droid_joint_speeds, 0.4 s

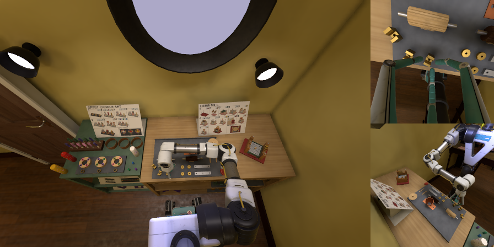R joints 59 15 -87 100 -121 90 15, 348 87 57, 0 0 -100, -37 -93 0, 32, tips 0 -36 200, 14 8 199, -14 8 200. Torso joints 521. Base. Camera 46 -10 1183, 54 -4 -84, -8 -100 0

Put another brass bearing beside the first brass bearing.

[-0.06, -0.01, -0.07, -0.09, -0.09, -0.09, -0.05, 0.82, 0.000, 0.000, 0.000, 0.000, 0.000, 0.000, 0.000, 0.000, 0.000, 0.000, 0.000, 0.000, 0.000]
